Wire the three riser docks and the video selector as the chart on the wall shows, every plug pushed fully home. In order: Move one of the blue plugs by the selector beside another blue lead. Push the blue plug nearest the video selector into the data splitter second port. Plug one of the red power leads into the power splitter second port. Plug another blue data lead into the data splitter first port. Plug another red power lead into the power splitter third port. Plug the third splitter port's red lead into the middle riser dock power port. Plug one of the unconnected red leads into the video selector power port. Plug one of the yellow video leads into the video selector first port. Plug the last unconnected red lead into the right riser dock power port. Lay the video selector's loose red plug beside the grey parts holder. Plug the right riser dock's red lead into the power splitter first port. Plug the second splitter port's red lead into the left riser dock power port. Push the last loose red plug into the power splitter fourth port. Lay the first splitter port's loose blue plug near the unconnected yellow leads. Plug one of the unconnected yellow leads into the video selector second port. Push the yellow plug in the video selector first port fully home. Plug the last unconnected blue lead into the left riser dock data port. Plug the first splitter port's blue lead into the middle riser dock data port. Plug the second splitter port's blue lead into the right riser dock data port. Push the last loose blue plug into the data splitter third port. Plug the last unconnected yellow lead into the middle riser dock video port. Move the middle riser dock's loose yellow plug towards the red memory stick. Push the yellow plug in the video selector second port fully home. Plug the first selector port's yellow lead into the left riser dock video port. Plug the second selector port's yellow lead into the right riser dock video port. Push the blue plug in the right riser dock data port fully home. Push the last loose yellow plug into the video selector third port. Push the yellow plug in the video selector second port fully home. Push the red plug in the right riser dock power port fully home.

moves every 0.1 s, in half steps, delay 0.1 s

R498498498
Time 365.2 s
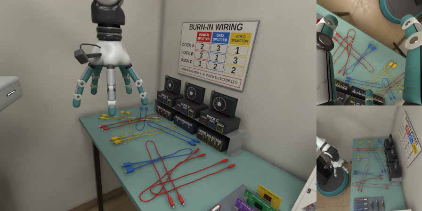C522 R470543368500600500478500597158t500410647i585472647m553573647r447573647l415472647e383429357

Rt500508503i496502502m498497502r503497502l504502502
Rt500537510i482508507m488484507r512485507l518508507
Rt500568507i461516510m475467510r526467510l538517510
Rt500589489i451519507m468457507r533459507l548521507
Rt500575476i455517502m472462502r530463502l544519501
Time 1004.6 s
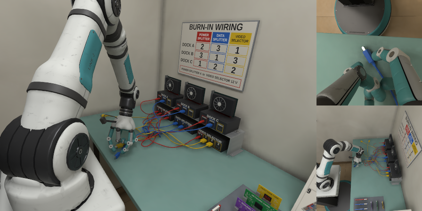C522 R464621417487590459528543586039t500528599i520494647m516522608r484522608l481494647e461486379

R509498493
R509498493
R512498495
R512498495i499499500
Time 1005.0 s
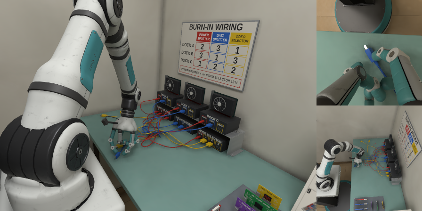C522 R466621416487590459528543586039t500528600i520494647m516522608r484522608l481494647e462485378

R511498493
R512498495
R506494502
R499492508
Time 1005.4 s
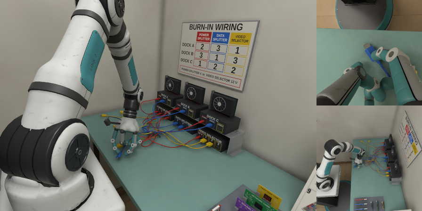C522 R469621416487590459528543586039t500528599i519493647m516522608r484522608l481494647e463485378

R491492511
R489492509i500501500
R492494505
R498496500
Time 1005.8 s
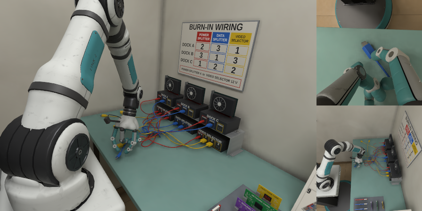C522 R467620418487590459528543586039t500528600i519494647m516522608r484522608l481494647e462485378

hold
hold
hold
hold
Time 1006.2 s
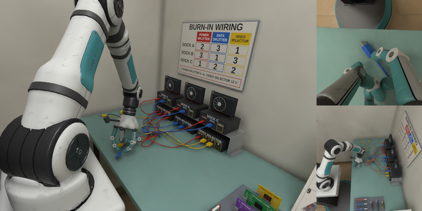C522 R467620418487590459528543586039t500528599i519494647m516522608r484522608l481494647e462485378

R500500498
hold
hold
hold
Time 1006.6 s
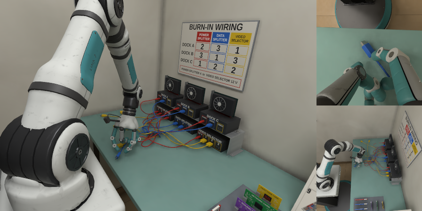C522 R467620418487590459528543586039t500528599i519494647m516522608r484522608l481494647e462486378

hold
hold
hold
hold
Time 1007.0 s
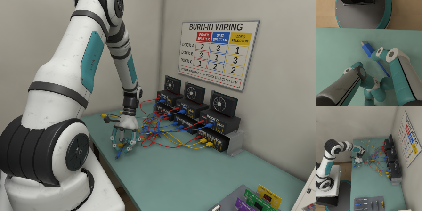C522 R467620418487590459528543586039t500528599i518494647m516522608r484522608l481494647e462486378

Ri498500500l502501500
hold
hold
Rl501500500
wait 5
R488496497505496490500
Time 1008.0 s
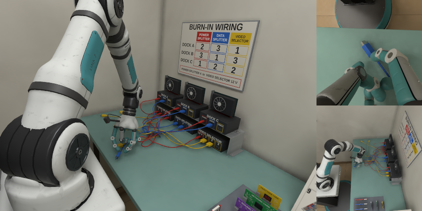C522 R467620418487590459528543586039t500528599i517494647m516522608r484522608l483494647e462486378

R476496498508494479500
R468494499510492477500
R468494497510492475500
R470494496510494475500
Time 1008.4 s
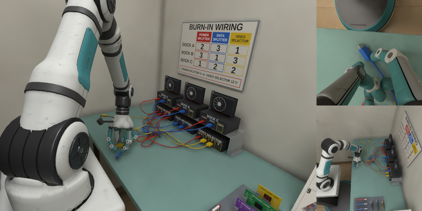C522 R463619418502593464529533590039t500528599i517494647m516522608r484522608l483494647e455482375

R472496498508494477500
R476502498506494479500
R480508498507496483500
R490512497
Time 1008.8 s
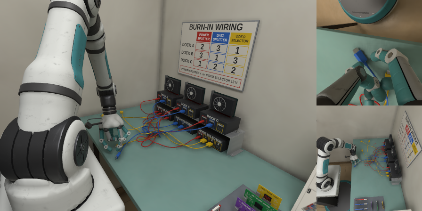C522 R457620419520593470530523593039t500528600i517494647m516522608r484522608l483494647e448481374

R500510498
R508506497500500500500
R512502495
R514500495
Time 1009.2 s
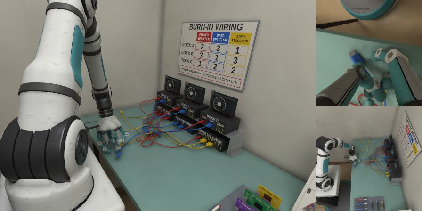C522 R458622418522593471530522593039t500528599i517494647m516522608r484522608l483494647e448482375

R514498495
R514498495
R512500495
R512502495
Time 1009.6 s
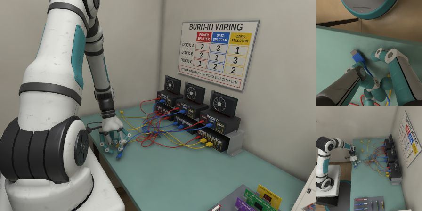C522 R461622418522593471530522593039t500528600i517494647m516522608r484522608l483494647e449482375

R512502495
R510502495
R508502497
R504502498
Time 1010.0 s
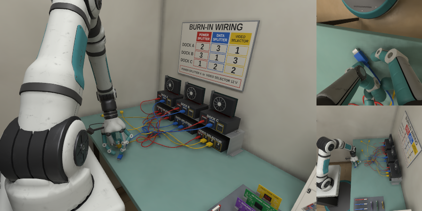C522 R463623417522593471530522593039t500528599i517494647m516522608r484522608l483494647e450482375

R502500498
Rl499501500
Rl498501500
Rl497502501
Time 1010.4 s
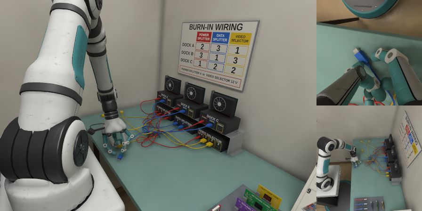C522 R463623417522593471530522593039t500528600i517494647m516522608r484522608l483494646e450482375

hold
hold
Rl498501501
Rl499500501
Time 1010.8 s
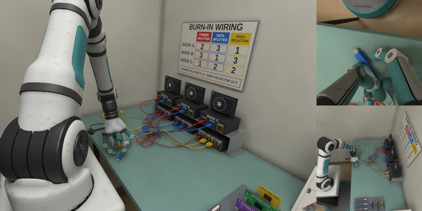C522 R463623417522593471530522593039t500528599i517494647m516522608r484522608l481495647e450482375

Rl501500501
Rl503499500
Rl504499499
Rl504498498
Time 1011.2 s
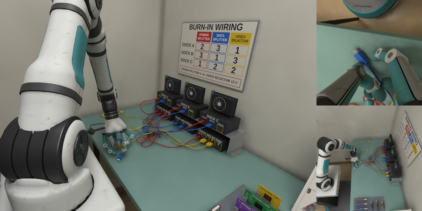C522 R463623417522593471530522593039t500528600i517494647m516522608r484522608l483495647e450482375

Rl503498498
Rl502499498
R500500498500498500500l499500499
R502498498l496502501
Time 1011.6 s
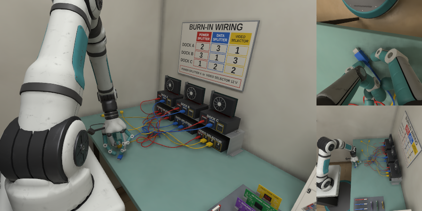C522 R463623417522593471530522593039t500528599i517494647m516522608r484522608l486493645e450482375

R506498498498496500500l493503502
R510500497494496504500l497501502
R510502497495498508500l500500501
R510502497493498517500l502499500
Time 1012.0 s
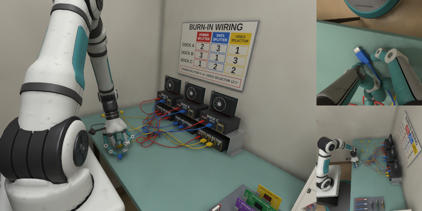C522 R464623417521593469527525593039t500528599i517494647m516522608r484522608l480495647e452483376

R512504497490498525500i501501500
R510506497488498529500
R508506497490498529500i502501501
R508504497492498525500
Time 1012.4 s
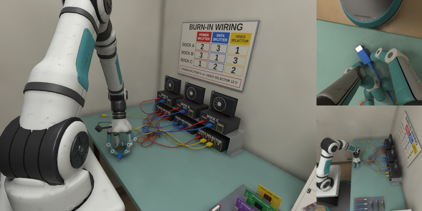C522 R466624417504593463520536591039t500528600i517495646m516522608r484522608l482494647e458485379

R506504498491500519500i503501502
R502502498495500510500
Ri501500501
R500502496500500500500i501499501
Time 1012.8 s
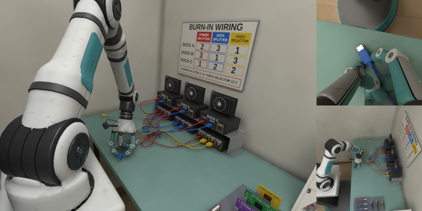C522 R466624417493591459514542590039t500528599i518495647m516522608r484522608l482494647e461487380

Rl501500500
Ri497500501l504501500
Ri484505492l515505494
hold
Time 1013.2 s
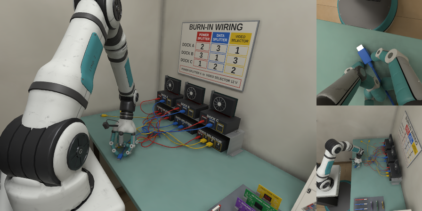C522 R466624417493591459514542590039t500528600i517495647m516522608r484522608l484494647e461487380

Ri487504493
Rl510502495
hold
hold
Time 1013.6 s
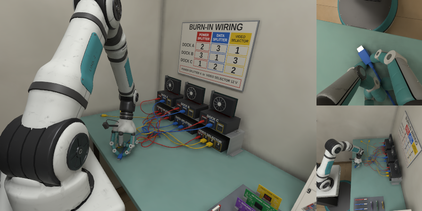C522 R466624417493591458514542590039t500528599i515496646m516522608r484522608l487496646e461487380

hold
hold
Ri488503494
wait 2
R500492498
